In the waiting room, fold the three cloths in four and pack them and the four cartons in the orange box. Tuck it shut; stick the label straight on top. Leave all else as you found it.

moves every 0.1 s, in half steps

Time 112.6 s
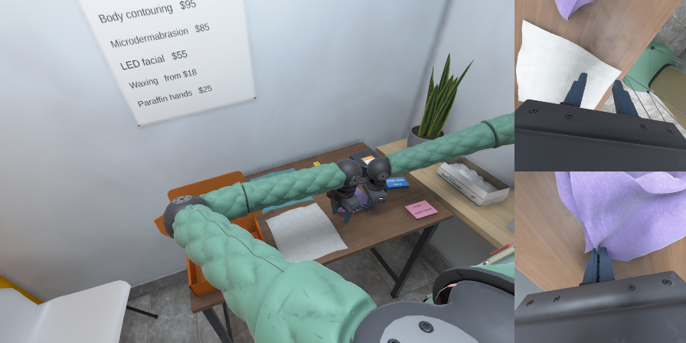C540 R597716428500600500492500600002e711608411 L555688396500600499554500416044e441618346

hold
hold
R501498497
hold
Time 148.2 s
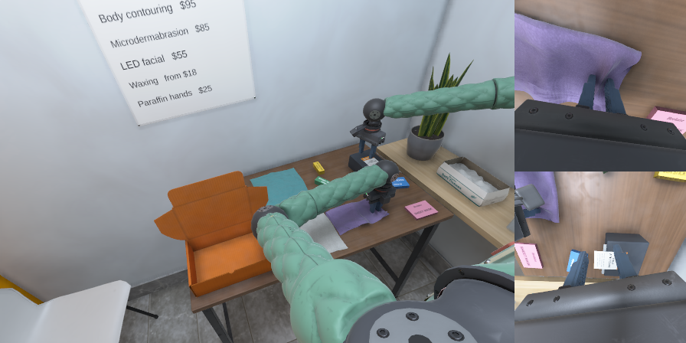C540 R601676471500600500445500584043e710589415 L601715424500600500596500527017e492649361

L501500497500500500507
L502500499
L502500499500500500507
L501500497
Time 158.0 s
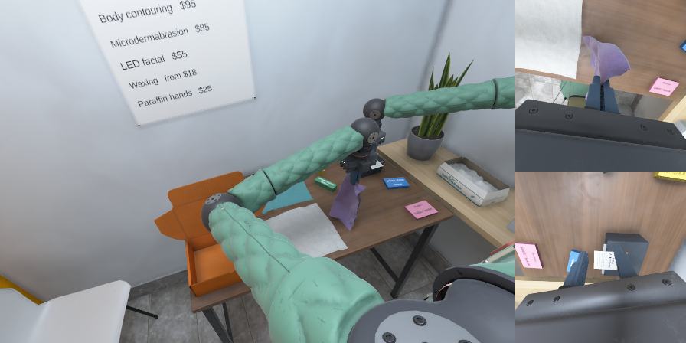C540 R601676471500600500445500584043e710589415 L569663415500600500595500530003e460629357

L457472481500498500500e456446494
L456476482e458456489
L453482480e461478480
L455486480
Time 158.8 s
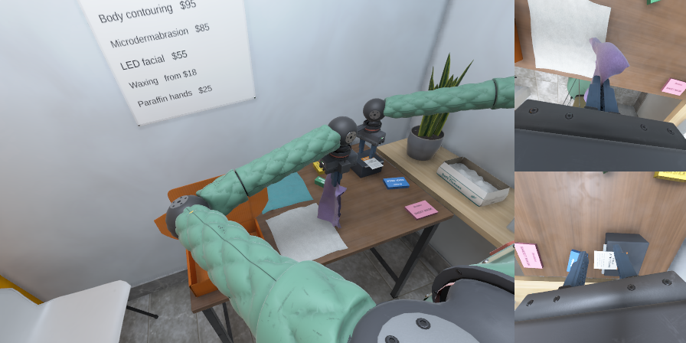C540 R601676471500600500445500584043e710589415 L550657408500600500595500531003e442619347

L447492476
L450492477
L455494480
L462496483
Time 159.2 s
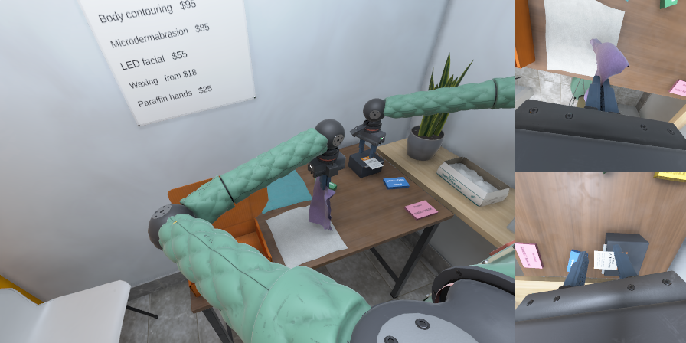C540 R601676471500600500445500584043e710589415 L539656404500600500595500531003e434618339

L474496486
L487498492
L494498496
hold
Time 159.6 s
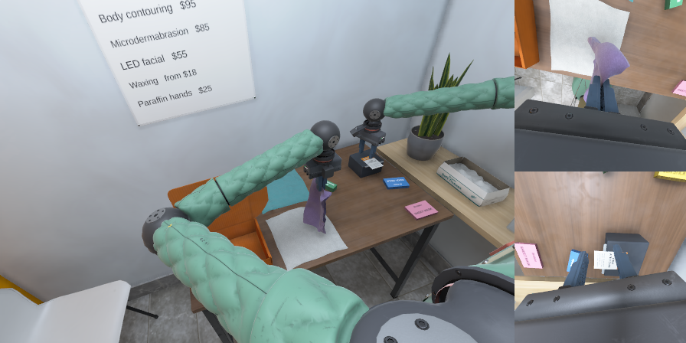C540 R601676471500600500445500584043e710589415 L537656403500600500595500531003e431618337

hold
hold
hold
hold
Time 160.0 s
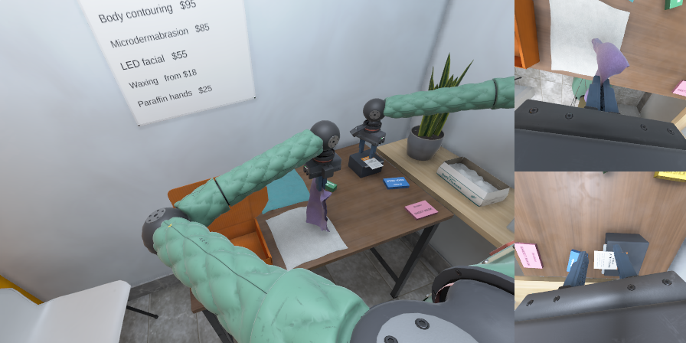C540 R601676471500600500445500584043e710589415 L537656403500600500595500531003e431618336

hold
hold
hold
hold
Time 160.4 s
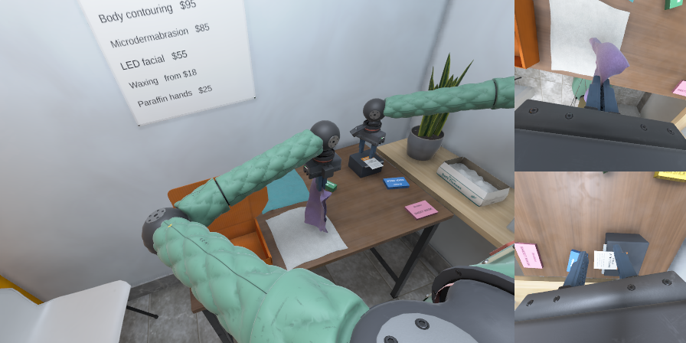C540 R601676471500600500445500584043e710589415 L537656403500600500595500531003e431618336

hold
hold
hold
hold
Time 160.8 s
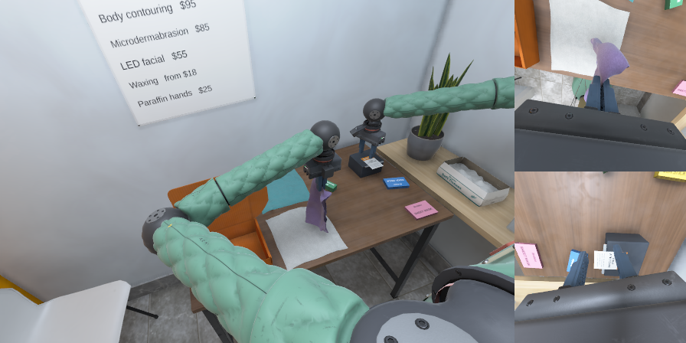C540 R601676471500600500445500584043e710589415 L537656403500600500595500531003e431618336

hold
hold
hold
hold
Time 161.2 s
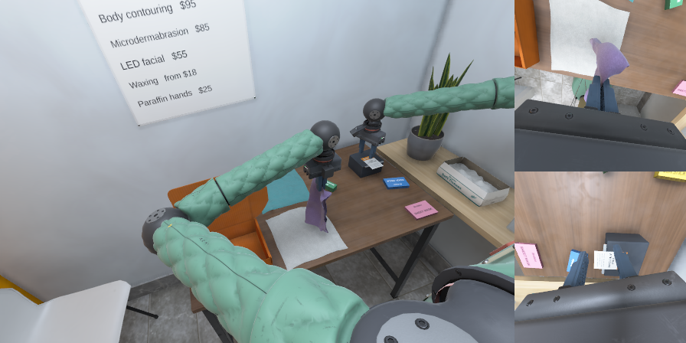C540 R601676471500600500445500584043e710589415 L537656403500600500595500531003e431618336

hold
hold
hold
hold
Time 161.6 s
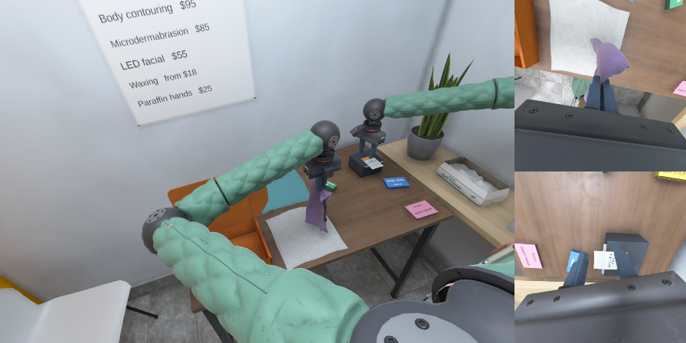C540 R601676471500600500445500584043e710589415 L537656403500600500595500531003e431618336

hold
hold
hold
hold
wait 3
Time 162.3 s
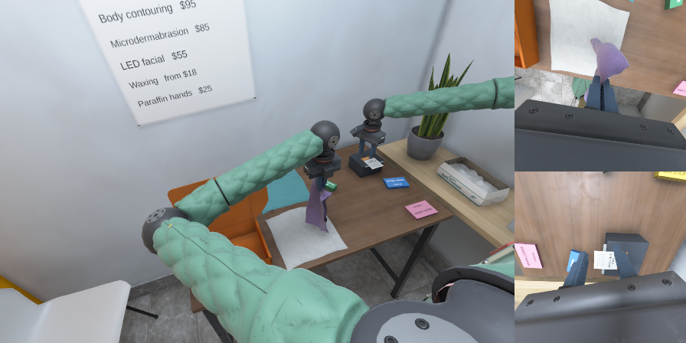C540 R601676471500600500445500584043e710589415 L537656403500600500595500531003e431618336

L494492494
L485488493e492492494
L473482488e483486487
L463478485
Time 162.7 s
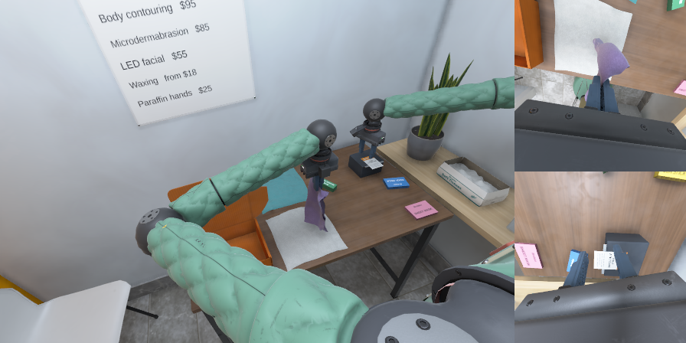C540 R601676471500600500445500584043e710589415 L533654402500600500595500531003e429616335

L458474483
L456474482
L454476482
L454476482
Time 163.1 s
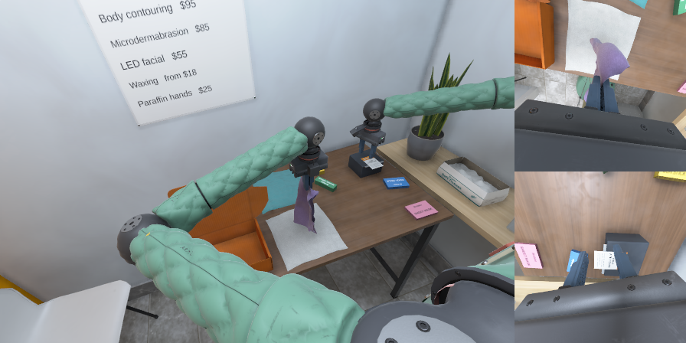C540 R601676471500600500445500584043e710589415 L524649399500600500595500531003e422613328

L454476482
L453478480
L453480480
L452480483
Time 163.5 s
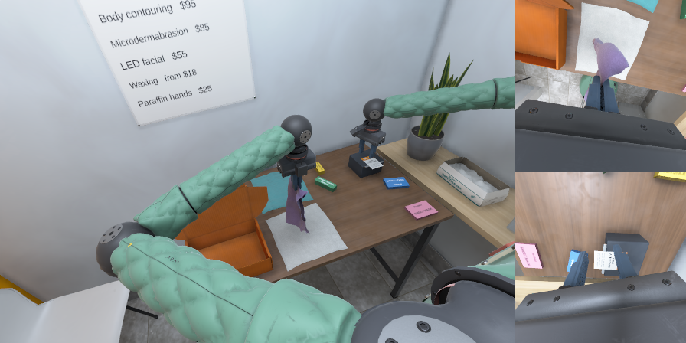C540 R601676471500600500445500584043e710589415 L514645396500600500595500531003e416610320

L452482483
L452484483e477484465
L451484481
L451484481
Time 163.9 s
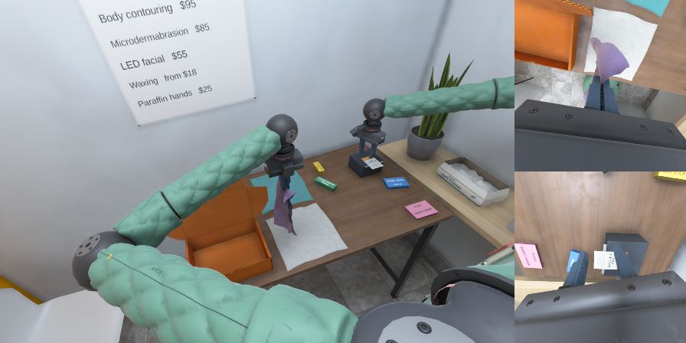C540 R601676471500600500445500584043e710589415 L504642393500600500595500531003e411606312

L449486482
L447488482
L445488483
L445488483
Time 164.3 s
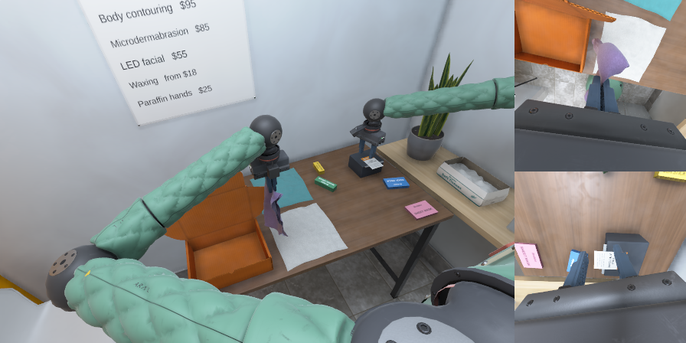C540 R601676471500600500445500584043e710589415 L494640390500600500595500531003e406604302

L447488482
L449490482
L452492483
L454496484
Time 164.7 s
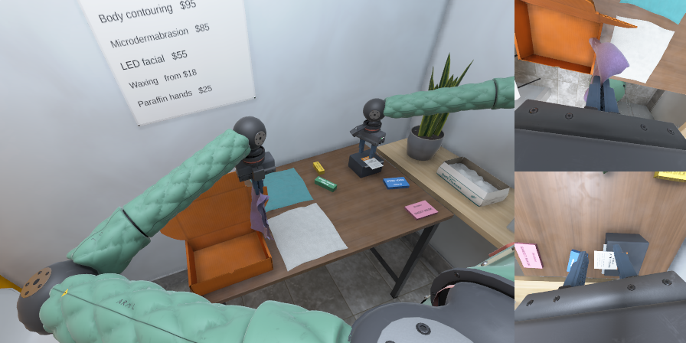C540 R601676471500600500445500584043e710589415 L483639387500600500595500531003e402602293

L455506486e488492466
L459518487
L466530488
L475540490
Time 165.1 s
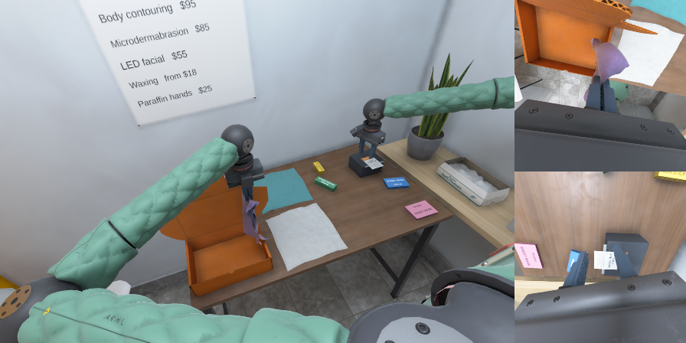C540 R600676471500600500445500584043e710589415 L475643385500600500595500531003e400601285

L487546492
L494546494
L497546497
L499542496
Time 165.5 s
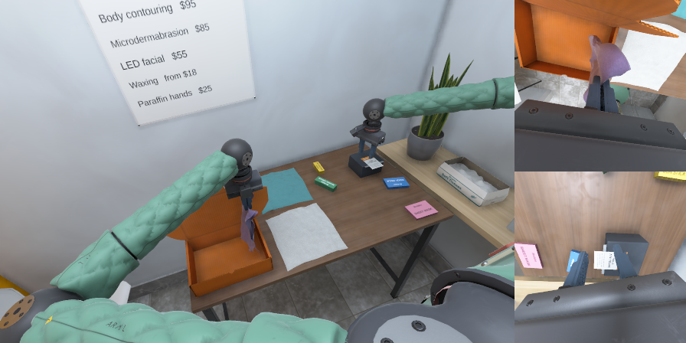C540 R600676471500600500445500584043e710589415 L474654384500600500595500531003e400605282

L499534496
L499526498
L499512498
hold
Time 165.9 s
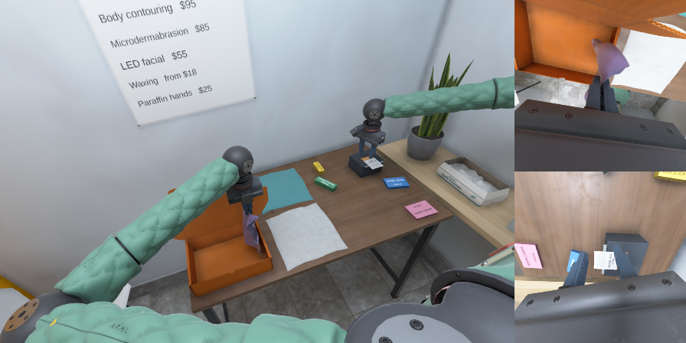C540 R600676471500600500445500584043e710589415 L473658384500600500595500531003e400607281

hold
L501498497
hold
hold
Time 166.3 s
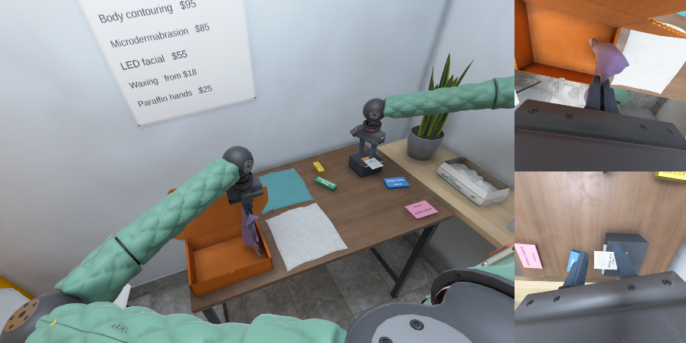C540 R600676471500600500445500584043e710589415 L474659384500600500595500531003e400607281

hold
hold
hold
hold
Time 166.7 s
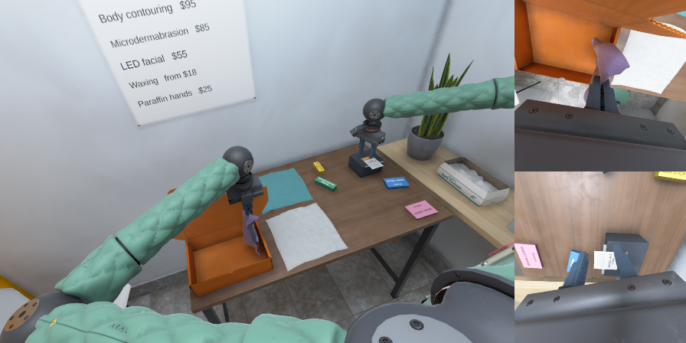C540 R600676471500600500445500584043e710589415 L474658384500600500595500531003e400607281

hold
hold
hold
hold
hold
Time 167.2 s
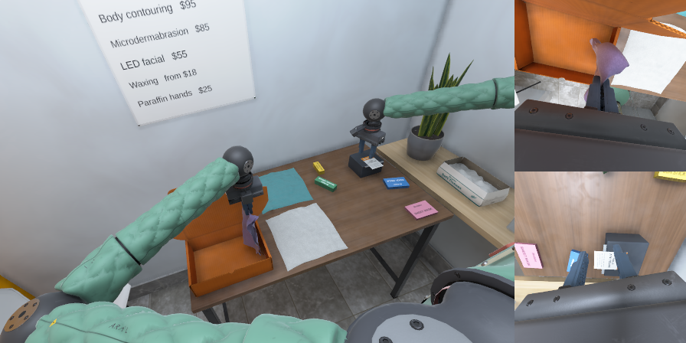C540 R600676471500600500445500584043e710589415 L474658384500600500595500531003e400607281

hold
hold
hold
L499504496
L496514495
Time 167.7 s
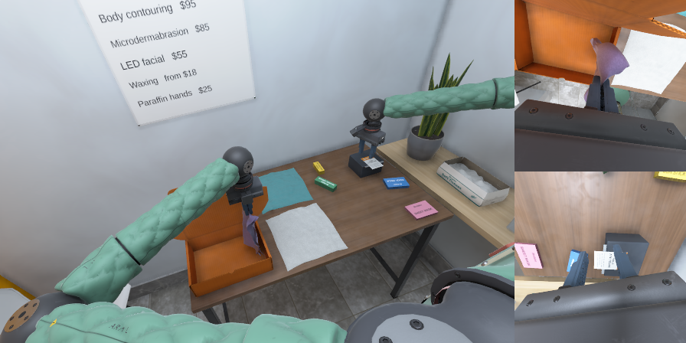C540 R600676471500600500445500584043e710589415 L473659384500600500595500531003e400607281

L492524494500502500500
L487530494
L482532491
L477532489
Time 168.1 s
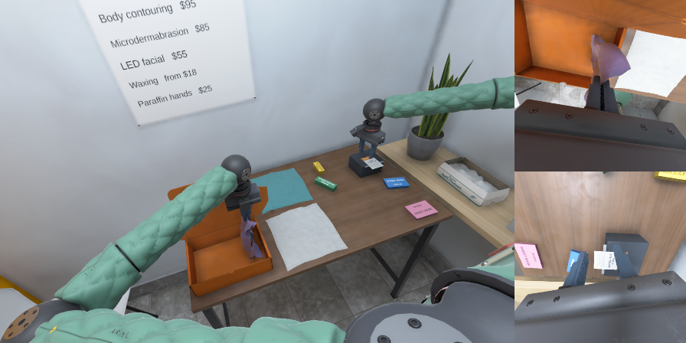C540 R600676471500600500445500584043e710589415 L470666383500600500595500530003e400609278

L473530488e498500488
L470528487e497500486
L466526486
L463528485
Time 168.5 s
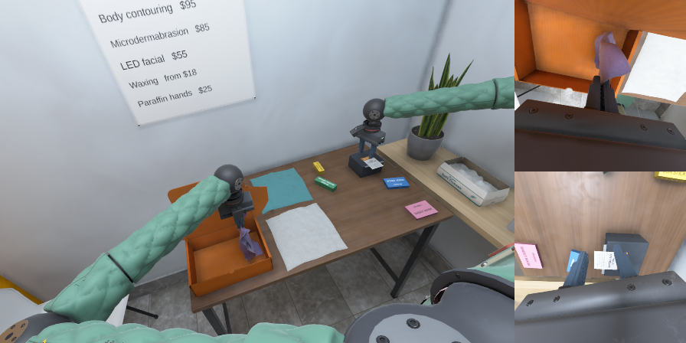C540 R600676471500600500445500584043e710589415 L464672381500600500595500530003e399609273

L466528486
L468528488
L470528487
L470530487
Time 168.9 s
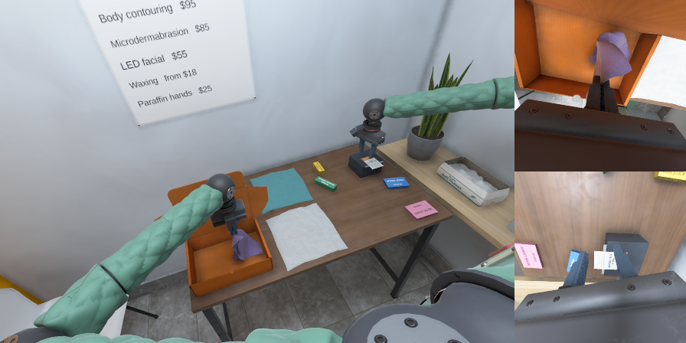C540 R600676471500600500445500584043e710589415 L457679379500600500595500530003e398609268

L470530487
L471528489
L471530489
L471530489
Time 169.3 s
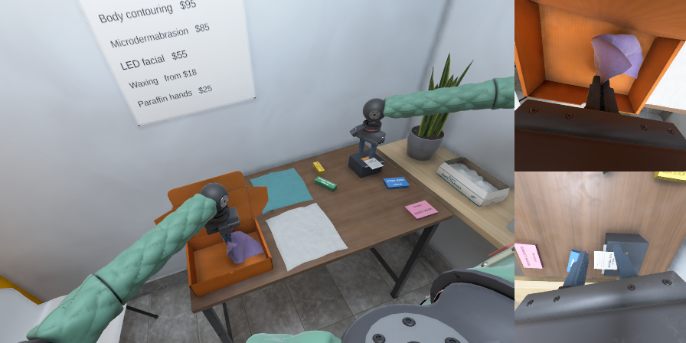C540 R600676471500600500445500584043e710589415 L451686377500600500595500530003e398610264

L473530488
L472528486
L473528488
L475526490
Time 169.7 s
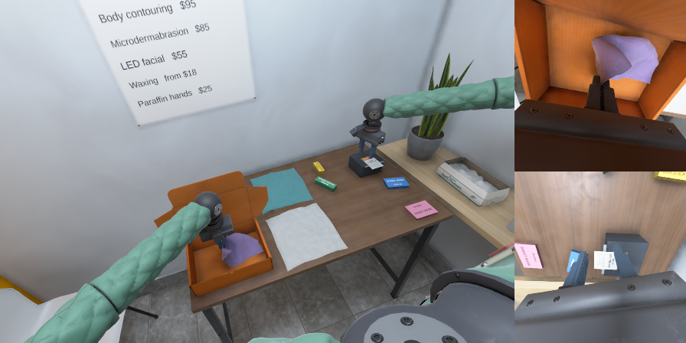C540 R600676471500600500445500584043e710589415 L444692375500600500595500530003e398611260

L482518491
L487512494
hold
L499500496
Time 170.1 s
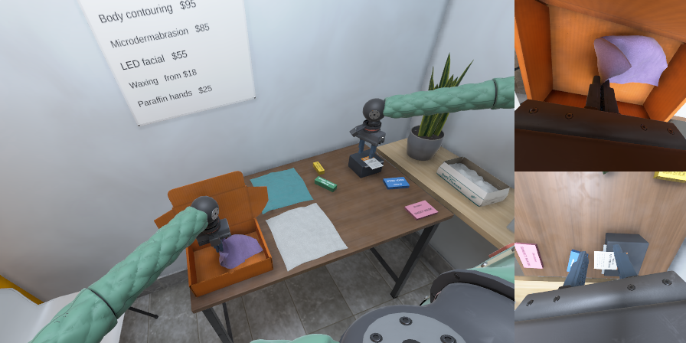C540 R600676471500600500445500584043e710589415 L442695374500600500595500530003e398611258

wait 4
L502498499
L503498501
hold
hold
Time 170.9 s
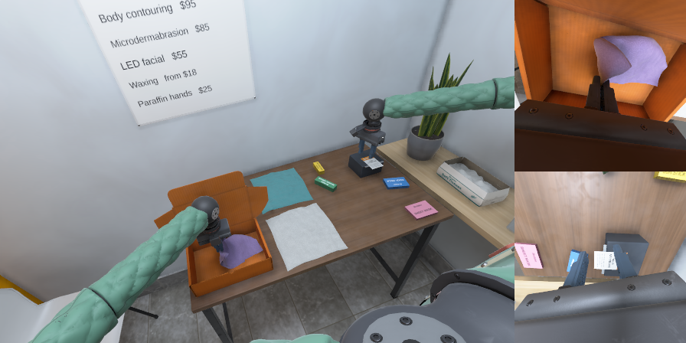C540 R600676471500600500445500584043e710589415 L442695374500600500595500530003e398611259

hold
L506486498
L513476500e500494519
L518462504
L523450507
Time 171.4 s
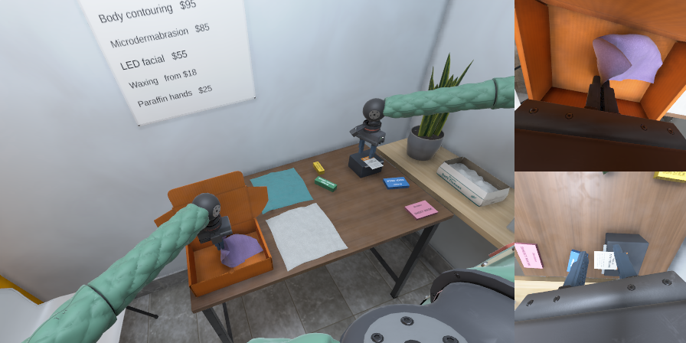C540 R600676471500600500445500584043e710589415 L444691375500600500595500530003e398609259

L528442507
L530438507
L528438507500498500500
L528436507
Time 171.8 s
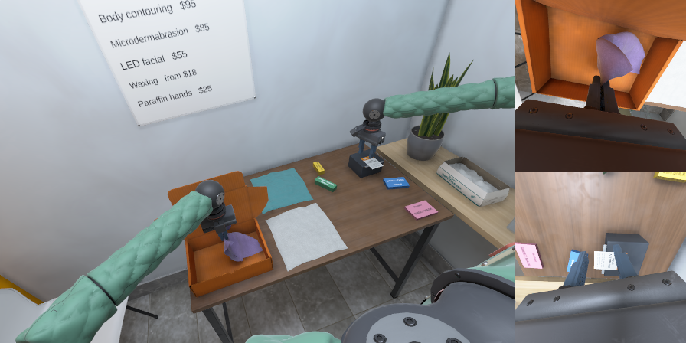C540 R600676471500600500445500584043e710589415 L450679377500600500595500531003e397607262

L530436507
L530434508
L528432507
L528428507e500484536
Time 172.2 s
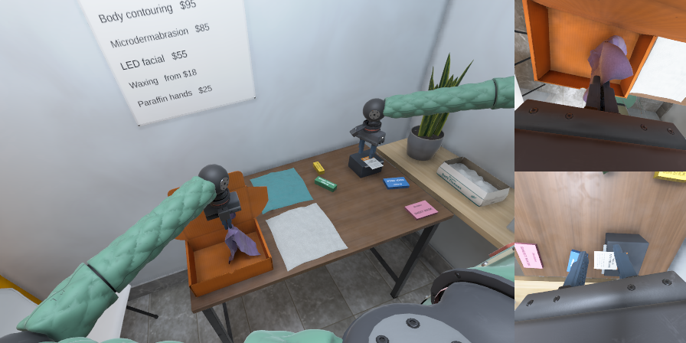C540 R600676471500600500445500584043e710589415 L455666378500600500595500531003e397605266

L528424507
L527424505
L527426505
L530434507
